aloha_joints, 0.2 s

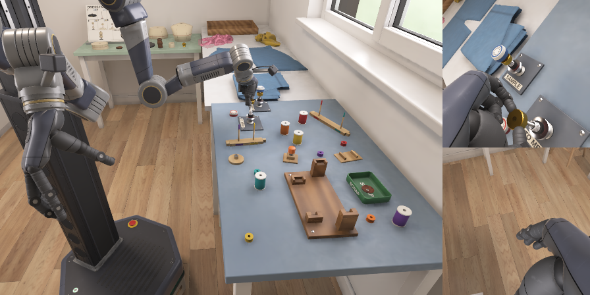R joints -76 39 86 140 -54 -97 63, 347 -274 254, 52 20 -83, -15 -94 -32, 96, tips 15 -12 123, 21 106 124, 4 106 125, -13 107 122, -28 104 102. L joints 2 18 25 89 -41 -90 63, 409 454 90, 0 -1 -100, 10 -100 1, 11, tips 17 -29 107, 17 -64 108, 6 -45 63, -10 -42 56, -22 -42 51. Torso joints 652. Base. Camera 713 -522 591, -33 75 -57, 92 40 -1
[0.032, 0.308, 0.441, 1.560, -0.721, -1.562, 1.099, 0.11, 0.017, -0.029, 0.107, 0.017, -0.064, 0.108, 0.006, -0.045, 0.063, -0.010, -0.042, 0.056, -0.022, -0.042, 0.051, -1.330, 0.679, 1.504, 2.452, -0.950, -1.697, 1.107, 1.00, 0.015, -0.012, 0.123, 0.021, 0.106, 0.124, 0.004, 0.106, 0.125, -0.013, 0.107, 0.122, -0.028, 0.104, 0.102, 0.652, 0.000, 0.000, 0.000]

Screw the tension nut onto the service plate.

[0.031, 0.303, 0.441, 1.555, -0.718, -1.554, 1.107, 0.00, 0.018, -0.039, 0.102, 0.020, -0.051, 0.102, 0.006, -0.045, 0.063, -0.011, -0.042, 0.056, -0.021, -0.041, 0.052, -1.331, 0.679, 1.505, 2.454, -0.950, -1.697, 1.107, 1.00, 0.015, -0.012, 0.123, 0.021, 0.106, 0.124, 0.004, 0.106, 0.125, -0.013, 0.107, 0.122, -0.028, 0.104, 0.102, 0.652, 0.000, 0.000, 0.000]
